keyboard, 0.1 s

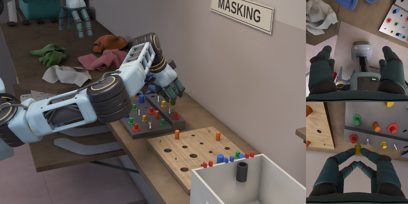R 70 562 1332, 41 87 28, -57 1 82, 6, tips 18 -9 131, 19 14 131, -19 6 130, -19 -5 131. L -279 396 1554, 0 100 0, 67 0 -74, 112, tips 19 66 131, 19 -66 131, -19 -66 131, -19 66 131. Base. Camera 667, 0 40 92, 100 0 0

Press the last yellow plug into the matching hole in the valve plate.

R> a13 r1 w18 e2 x6
